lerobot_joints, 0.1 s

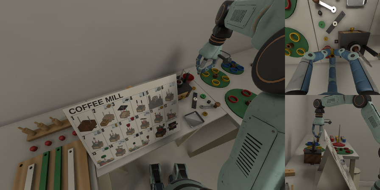R joints 13 19 73 3 78 -93, 512 -108 179, -1 1 -100, 17 99 1, 8, tips 0 -13 146, 10 6 146, -11 6 146. Torso joints 195. Camera 52 209 557, 61 0 -79, -1 -100 0
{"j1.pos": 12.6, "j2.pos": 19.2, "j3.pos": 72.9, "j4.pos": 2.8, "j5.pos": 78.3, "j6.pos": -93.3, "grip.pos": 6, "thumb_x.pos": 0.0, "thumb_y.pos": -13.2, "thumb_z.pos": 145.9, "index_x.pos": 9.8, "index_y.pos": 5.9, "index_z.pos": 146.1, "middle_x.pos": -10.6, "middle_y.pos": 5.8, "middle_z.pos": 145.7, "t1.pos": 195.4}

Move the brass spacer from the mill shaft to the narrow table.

{"j1.pos": 15.9, "j2.pos": 22.1, "j3.pos": 75.7, "j4.pos": 3.1, "j5.pos": 72.1, "j6.pos": -95.9, "grip.pos": 0, "thumb_x.pos": 0.0, "thumb_y.pos": -5.2, "thumb_z.pos": 142.3, "index_x.pos": -0.3, "index_y.pos": -0.4, "index_z.pos": 139.9, "middle_x.pos": -0.4, "middle_y.pos": 0.6, "middle_z.pos": 139.7, "t1.pos": 195.4}
